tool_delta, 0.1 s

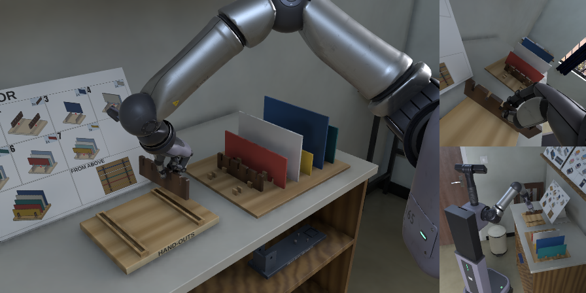R -109 403 707, -25 95 19, 74 7 67, 3, tips 13 31 104, 20 46 106, 6 47 105, -8 36 47. Base. Camera 524, 0 44 90, 100 0 0

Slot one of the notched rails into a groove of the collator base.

R497440497505499500497t502518492i497489496m499491496r500500500 B500500500
